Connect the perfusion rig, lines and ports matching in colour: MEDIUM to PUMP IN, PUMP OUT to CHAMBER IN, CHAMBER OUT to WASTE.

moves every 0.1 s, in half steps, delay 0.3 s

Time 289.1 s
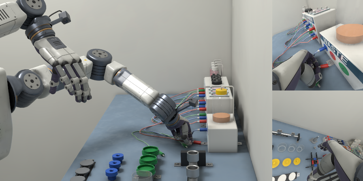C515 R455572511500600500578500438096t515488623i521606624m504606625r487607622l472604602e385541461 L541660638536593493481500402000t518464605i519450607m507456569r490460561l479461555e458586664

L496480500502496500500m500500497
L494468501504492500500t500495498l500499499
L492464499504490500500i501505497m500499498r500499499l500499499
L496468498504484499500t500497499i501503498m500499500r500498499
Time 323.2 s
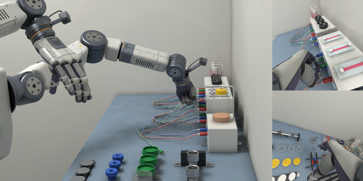C515 R455572510500600500578500438096t515488623i521606624m504606625r487607622l472604602e385541461 L553638682536592484497484401000t517463606i519447608m507455563r490457556l478458551e454569664

Lt500506501i499491500r500501507l500501504
Lt500506501
L500500500t500502500m500500502r500500502l500500502
Lm500500501r500500502l500500502
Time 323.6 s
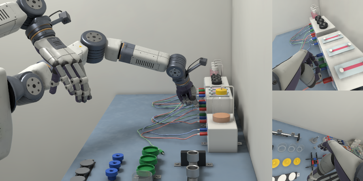C515 R455572511500600500578500438096t515488623i521606624m504606625r487607622l472604602e385541461 L553638682536592484497484401001t517465606i518442607m506456570r490460562l479460557e454569664

L498496500m500500501r500500501
L490480503
L478462501500502500500l501501501
L457458489502510498500
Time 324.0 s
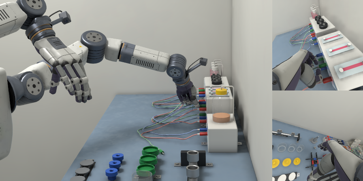C515 R455572511500600500578500438096t515488623i521606624m504606625r487607622l472604602e385541461 L553638682536592484497484401006t517468606i518438607m506457574r490460566l478460559e454569664

L439468472502518498500e443422503
L437484456502528496500
L447496443502534496500
L453504436502536496500
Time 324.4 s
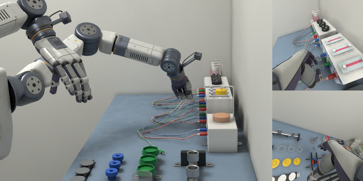C515 R455573511500600500578500438096t515488623i521606624m504606625r487607622l472604602e385541461 L547632680536592483492485401006t517468606i518438607m506457574r490460566l479461560e449562665

L455502436502536496500
L453502436503536494500
L453500436503536494500
L453500436502536496500
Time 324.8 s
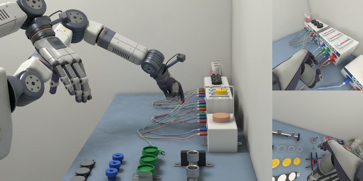C515 R455573511500600500578500438096t515488623i521606624m504606625r487607622l472604602e385541461 L535631668534591477469488406006t517468606i518438607m506457574r490460566l479461560e437549665

L455502436502538496500
L457502436502538496500
L455502436503536494500
L455500436503536494500
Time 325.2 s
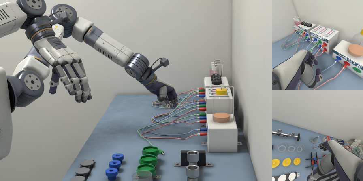C515 R455572510500600500578500438096t515488623i521606624m504606625r487607622l472604602e385541461 L525631654530591471445492417006t517468606i518438607m506457574r490460566l479461560e428544666

L453502436503536494500
L454508434502536496500
L455522436502534496500
L471556456502524496500
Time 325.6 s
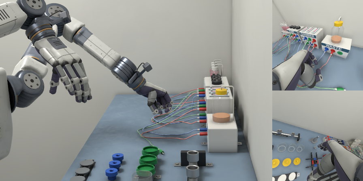C515 R455572511500600500578500438096t515488623i521606624m504606625r487607622l472604602e385541461 L516631640525590466424497435006t517468606i518438607m506457574r490460566l479461560e421543667

L486586480500514498500
L499586496
L502568500
L500536500
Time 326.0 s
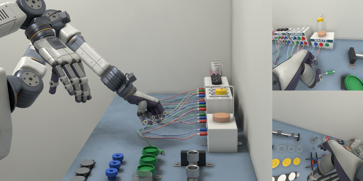C515 R455572510500600500578500438096t515488623i521606624m504606625r487607622l472604602e385541461 L508639628521591463412500452006t517468606i518438607m506457574r490460566l479461560e417549671

hold
L498500500
hold
L502504498
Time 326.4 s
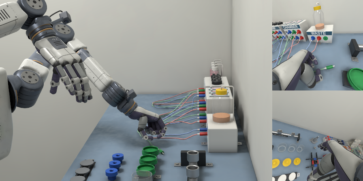C515 R455572511500600500578500438096t515488623i521606624m504606625r487607622l472604602e385541461 L508651628520590462412500453006t517468606i518438607m506457574r490460566l479461560e421561676

L507512489
L513524477
L513532475500502500500
L510532481
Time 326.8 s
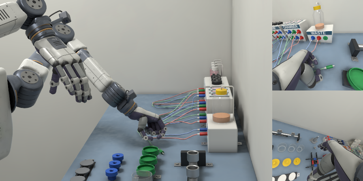C515 R455572511500600500578500438096t515488623i521606624m504606625r487607622l472604602e385541461 L508651628520590462412500453006t517468606i518438607m506457574r490460566l479461560e422562676

L506528487
L503522492
L500514498
hold
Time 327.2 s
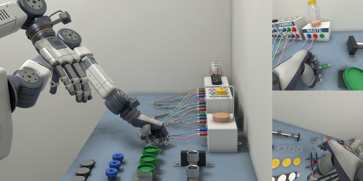C515 R455573511500600500578500438096t515488623i521606624m504606625r487607622l472604602e385541461 L511658623520590462411500454006t517468606i518438607m506457574r490460566l479461560e428567677

hold
L500502500t500496501i500504501
hold
Li500505500
Lt500498500i501505500
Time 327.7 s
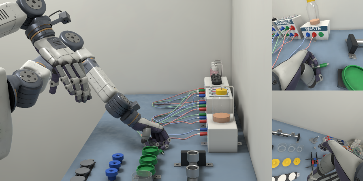C515 R455572510500600500578500438096t515488623i521606624m504606625r487607622l472604602e385541461 L511660623520590462411500454006t518468606i518438607m506457574r490460566l479461560e430570677

Li501505500
Lt500499500i501505500
Lt499503500i500505500
Lt500499499i500502499l500500499
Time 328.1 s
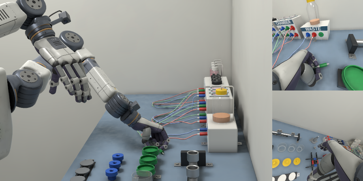C515 R455572510500600500578500438096t515488623i521606624m504606625r487607622l472604602e385541461 L511660623520590462411500454000t518464606i519443608m506457574r490460566l479461560e430570677

Lt500496498i501504497m500500497r500500497l500500498
Lt500493497i501505496l501500497
Li501505497m500500497r500500497
Lt500496499i500503499m500500497r500500497l501499497
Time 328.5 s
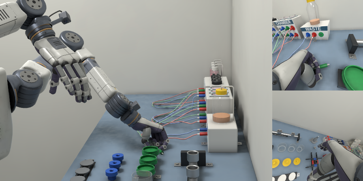C515 R455572510500600500578500438096t515488623i521606624m504606625r487607622l472604602e385541461 L511660623520590462411500454000t518465606i519447608m506457574r490460566l479461559e430570677

Lt500498500i500502500m500500497r500500497
Li500502499m500500497r500500497l500500498
Lt500497499i501503499m500500497r500499498l500500498
L500498500t500495498i501504498m500500497r500499498
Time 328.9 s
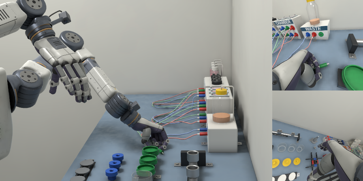C515 R455572510500600500578500438096t515488623i521606624m504606625r487607622l472604602e385541461 L511660623520590462411500454000t518463606i519447607m506456570r490460562l479461556e430570677

L504480500i501505498m500500497r500499498l500499498
L508460503500498500500m500500497r500499498l500499498
L510450503502490500500t500497499i500503499m500499498
L510450501502480500500m500499500l500499500
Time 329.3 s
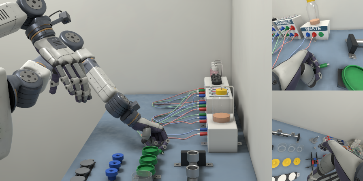C515 R455572511500600500578500438096t515488623i521606624m504606625r487607622l472604602e385541461 L511659623520590462411500454000t518463606i520447608m506456566r490459559l479460554e430570677

L518462502502470500500i500503498m500500502r499500501
L526476503502464500500l500500501
L530488504502464500500t500496498m500500502
L532496504502464498500
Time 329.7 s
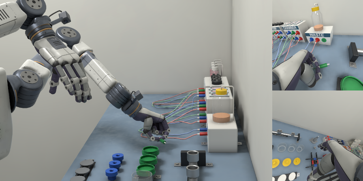C515 R455572510500600500578500438096t515488623i521606624m504606625r487607622l472604602e385541461 L513649624523591465417500445000t518463607i519447608m506456564r491458558l479459552e428566676

L528500503502462498500
L524500503502462500500l501500501
L524502503504464500500
L524502501504464500500
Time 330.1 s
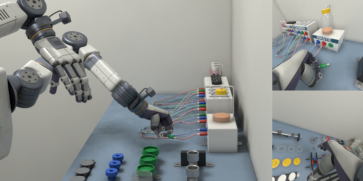C515 R455572511500600500578500438096t515488623i521606624m504606625r487607622l472604602e385541461 L519647625532591474434502425000t518463606i519447608m506456566r490459559l478459553e435570675

L524502501504462499500
L526500503502462498500
L530502504502464500500
L534504502502464500500
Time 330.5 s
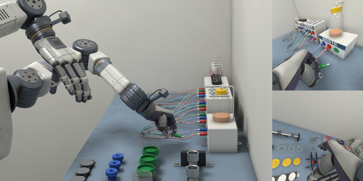C515 R455572511500600500578500438096t515488623i521606624m504606625r487607622l472604602e385541461 L525647626537592485457503410000t518463606i519447608m506456566r490459559l479459554e445577672

L538508499504464500500
L543512497504466500500
L543516495502476500500
L539516495
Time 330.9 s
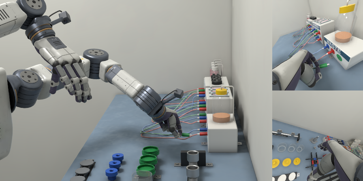C515 R455572511500600500578500438096t515488623i521606624m504606625r487607622l472604602e385541461 L531648627540592497483505402000t518463606i519447608m506456566r490459559l479459554e455586666

L522510499500498498500
hold
hold
hold
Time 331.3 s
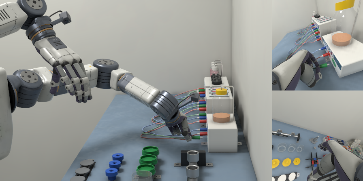C515 R455573510500600500578500438096t515488623i521606624m504606625r487607622l472604602e385541461 L540651626539592504497506400000t518463606i519447608m506456566r490459559l479459554e464594658

hold
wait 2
L508498499
L514498498
L514500498
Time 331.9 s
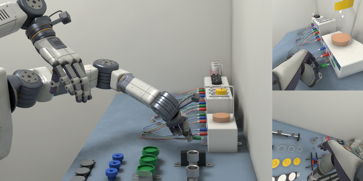C515 R455572511500600500578500438096t515488623i521606624m504606625r487607622l472604602e385541461 L540651627540592504497506400000t518463606i519447608m506456566r490459559l479459554e464594658

L512500497
L514500498
L516500498
L512500497
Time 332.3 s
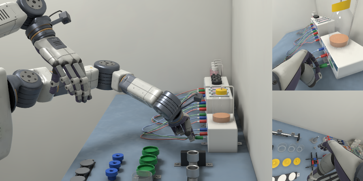C515 R455572511500600500578500438096t515488623i521606624m504606625r487607622l472604602e385541461 L542651626540592504496506400000t518463606i519447608m506456566r490459559l479459554e465595657

hold
Li501505498
Lt502495498m500500499r500499499l500500499
Lt502494497i501506497m500500498r500499498l500499498
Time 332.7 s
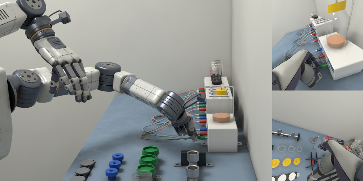C515 R455572511500600500578500438096t515488623i521606624m504606625r487607622l472604602e385541461 L544651626540592504497506400000t516463606i519447608m506456566r490459559l479459554e467596656

L511500495i501507497m500499497
L515500492t502493496r500499498l500499498
L519500490
L523502491t502493497
L525504491
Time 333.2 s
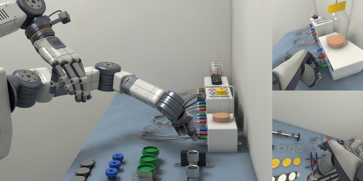C515 R455572511500600500578500438096t515488623i521606624m504606625r487607622l472604602e385541461 L544651626540592504497506400000t516463606i519447608m506455564r490458558l478459552e467596656

L527504491
L521502493
hold
hold
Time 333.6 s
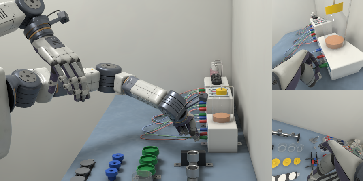C515 R454572511500600500578500438096t515488623i521606624m504606625r487607622l472604602e385541461 L546651625540592504497506400000t517462606i519447608m506455563r490457557l478458551e468598654

hold
L525500493
L527500491
L531500490
L533502490
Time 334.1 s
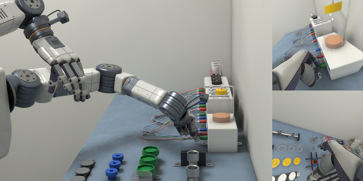C515 R454572511500600500578500438096t515488623i521606624m504606625r487607622l472604602e385541461 L546651625540592505497506400000t516462606i519446608m506455563r490457557l478458551e468598654

L538502489
L540502489
hold
L537502490
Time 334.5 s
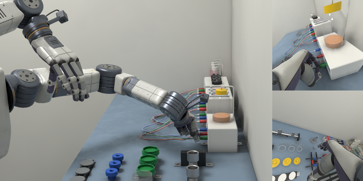C515 R453572511501600500578499438096t515488623i521606624m504606625r487607622l472604602e385541461 L546651625539592505497507400000t516461606i519446608m506455563r490457557l478458551e469598653

L529502493
L516502498
L508502501
L500500502
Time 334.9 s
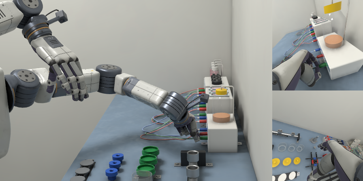C515 R453572511501600500578499438096t515488623i521606624m504606625r487607622l472604602e385541461 L546651625539592505497507400000t516461606i519445608m506455563r490457557l478458551e469598653

L498500500
hold
Lr500500499
Lt501496498i501505497
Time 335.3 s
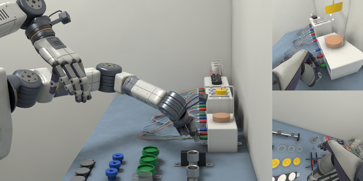C515 R455572510500600500578500438096t515488623i521606624m504606625r487607622l472604602e385541461 L546651625540591504496506400000t517462607i519447609m506455563r490457557l478458551e467597655

Lt501497498m500501501r500500501l501501501
Lm500501502r500501502l501501502
L502500498i501504498m500500502
Lt500499499i500501499m500500502r500501502
Lt500503499i499495499m500503504r500500504l500500502
Lt500505500i499492499m500500505r500501504l501501506
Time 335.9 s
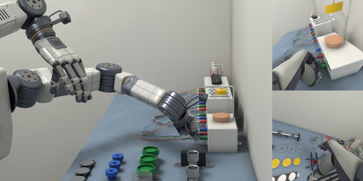C515 R455572511500600500578500438096t515488623i521606624m504606625r487607622l472604602e385541461 L546651625540592504497506400000t517462607i519447608m506456564r490458558l479459552e467597655

Lt500506500i499492499m500500504
Li499495500m500500503r500500502l500500503
Lm500500502r500500502l500500502
Lt501500500m500500502r500500502
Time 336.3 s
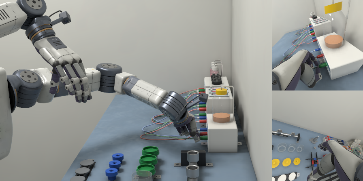C515 R455572510500600500578500438096t515488623i521606624m504606625r487607622l472604602e385541461 L546651625540592504496506400001t517465606i518441607m506457569r490459562l479460556e467597655

L498498502t500506500i499494500m500500502r500500502
L490480501t499513501i498487500m500500502r500500502l500501501
L477460503t499513501m500500502
L455444507i499492500r500501501
L434438510t500503499
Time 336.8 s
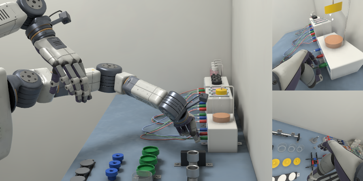C515 R455572511500600500578500438096t515488623i521606624m504606625r487607622l472604602e385541461 L546651625540592504496506400007t518469606i518437608m506457572r490459564l479460559e467597655

L428428509
L430422510
L430418510
L432420510
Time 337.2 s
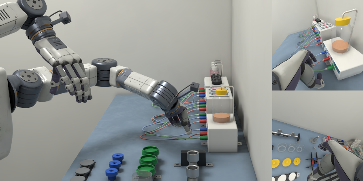C515 R455573511500600500578500438096t515488623i521606624m504606625r487607622l472604602e385541461 L537640626540591504496506400026t517482607i516425608m506457574r490460566l479461560e462591660

L440430509e465468522
L455444507e474460511
L476470501e485470506
L492490499e496486500
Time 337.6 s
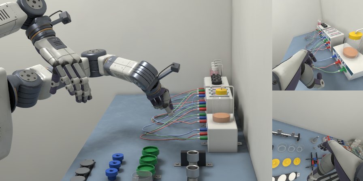C515 R455573510500600500578500438096t515488623i521606624m504606625r487607622l472604602e385541461 L522623628540591504496506400026t517482606i516425608m506457574r490460566l479461560e454584667

L500500500
hold
hold
hold
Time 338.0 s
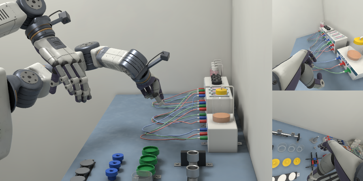C515 R455572510500600500578500438096t515488623i521606624m504606625r487607622l472604602e385541461 L516616629540592504496506400026t517482606i516425608m506457574r490460566l479461560e450578669

hold
hold
hold
hold
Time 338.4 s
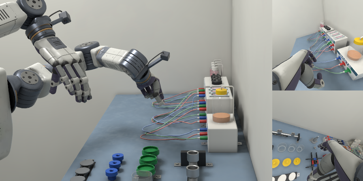C515 R455572511500600500578500438096t515488623i521606624m504606625r487607622l472604602e385541461 L516616629540592504497506400026t517482606i516425608m506457574r490460566l479461560e450578669

hold
hold
hold
hold
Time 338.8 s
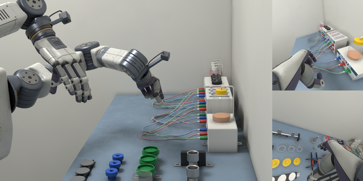C515 R455572511500600500578500438096t515488623i521606624m504606625r487607622l472604602e385541461 L516616629540592504497506400026t517482606i516425608m506457574r490460566l479461560e450578669

hold
hold
hold
hold
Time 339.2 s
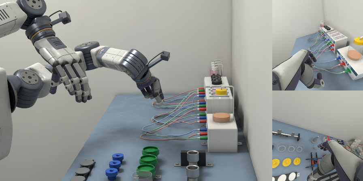C515 R455572511500600500578500438096t515488623i521606624m504606625r487607622l472604602e385541461 L516616629540592504497506400026t517482606i516425608m506457574r490460566l479461560e450578669

done
